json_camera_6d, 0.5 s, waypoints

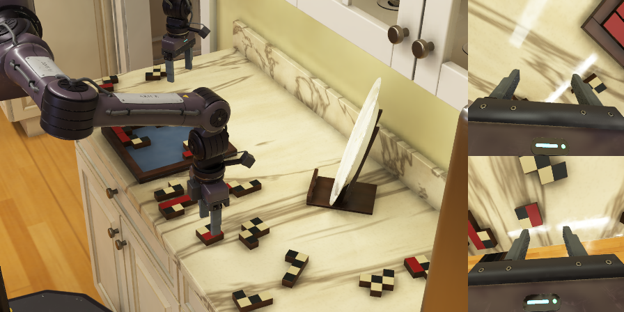R -53 142 1623, 0 83 56, 41 52 -75, 55. L -162 -252 2212, 0 83 55, -50 48 -72, 86. Base. Camera 1096, 0 -83 -55
{"right": {"position": [-0.053, 0.142, 1.623], "rotation": [0.914, -0.227, 0.338, 0.407, 0.517, -0.753], "gripper": 0.055}, "left": {"position": [-0.162, -0.252, 2.212], "rotation": [0.865, 0.281, -0.415, -0.501, 0.478, -0.721], "gripper": 0.086}, "base": [0.000, 0.000, 0.000]}

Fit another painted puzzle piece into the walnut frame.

{"right": {"position": [0.017, 0.252, 1.485], "rotation": [0.923, -0.210, 0.323, 0.385, 0.513, -0.767], "gripper": 0.061}, "left": {"position": [-0.162, -0.252, 2.212], "rotation": [0.865, 0.280, -0.415, -0.501, 0.478, -0.722], "gripper": 0.086}, "base": [0.000, 0.000, 0.000]}
